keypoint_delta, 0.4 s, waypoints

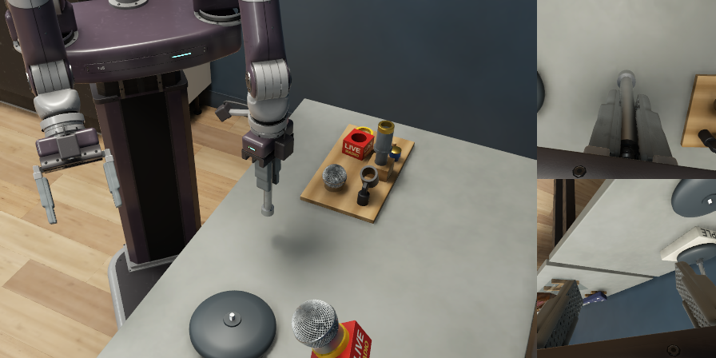R -300 692 725, 27 69 -67, 93 0 37, 94. L -3 766 879, -1 100 1, 58 -1 81, 16. Base. Camera 921, 0 66 75, 100 0 0

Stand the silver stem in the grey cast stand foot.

R502499503 L502499503496501494502501503 B508491504
